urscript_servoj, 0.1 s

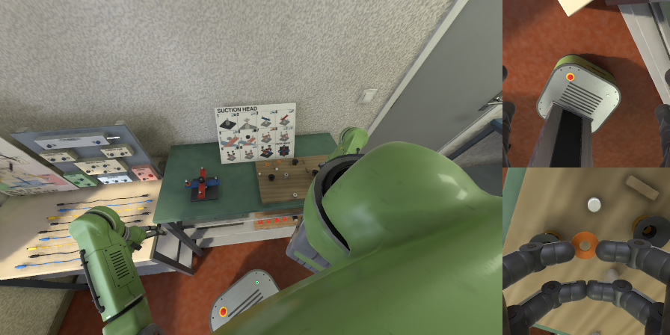R joints 67 8 40 64 122 145 55, 267 -633 63, 0 -1 -100, 100 1 0, 14, tips 18 -15 131, 18 15 130, -18 6 130, -18 -6 130. L joints -1 -32 77 65 124 143 -117, 435 190 70, 0 0 -100, 48 -88 0, 126, tips 18 74 147, 18 -74 147, -18 -74 147, -18 74 147. Torso joints 749. Base. Head -35 52. Camera 94 -45 740, 51 -35 -79, -57 -82 0
servoj([1.1682, 0.1435, 0.6973, 1.1151, 2.1339, 2.5306, 0.9528]) # right
rq_move(226) # right
set_thumb([0.018, -0.015, 0.131]) # right
set_index([0.018, 0.015, 0.130]) # right
set_middle([-0.018, 0.006, 0.130]) # right
set_ring([-0.018, -0.006, 0.130]) # right
servoj([-0.0189, -0.5536, 1.3374, 1.1432, 2.1587, 2.4972, -2.0342]) # left
rq_move(0) # left
set_thumb([0.018, 0.074, 0.147]) # left
set_index([0.018, -0.074, 0.147]) # left
set_middle([-0.018, -0.074, 0.147]) # left
set_ring([-0.018, 0.074, 0.147]) # left
set_torso([0.749])
set_base([0.000, 0.000, 0.0000])
set_head([-0.6097, 0.9012])

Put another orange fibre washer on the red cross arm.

servoj([1.0734, -0.0079, 0.8311, 1.1696, 2.0402, 2.6494, 0.8699]) # right
rq_move(255) # right
set_thumb([0.018, -0.013, 0.129]) # right
set_index([0.018, 0.011, 0.128]) # right
set_middle([-0.018, 0.004, 0.129]) # right
set_ring([-0.018, -0.004, 0.129]) # right
servoj([-0.0199, -0.5546, 1.3377, 1.1446, 2.1591, 2.4976, -2.0333]) # left
